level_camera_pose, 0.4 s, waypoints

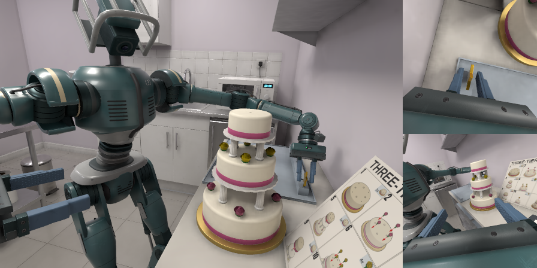R -211 199 316, 69 9 72, 72 0 -69, 110. L 378 372 691, -13 86 -49, -96 1 29, 29. Base. Camera 438, 1 30 95, 100 -4 0
R447550329569509572572500431110 L594593423487586451404501529029 B500500500

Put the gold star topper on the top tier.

L595593423486586452405501530000
